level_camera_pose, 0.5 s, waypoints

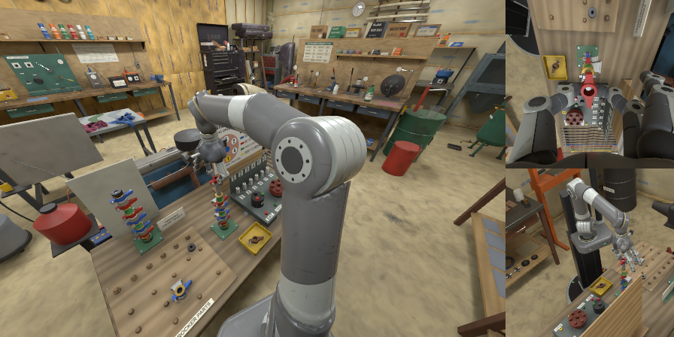R -150 438 528, -2 100 2, -72 -3 69, 27, tips 0 -28 176, 30 95 176, 0 22 178, -30 94 176. Camera 770, 0 60 80, 100 0 0
R463609382498600502428497569027t500500500i500500500m500500500r500500500

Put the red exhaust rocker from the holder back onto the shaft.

R463615382498600502428497569012t500508498m500488496
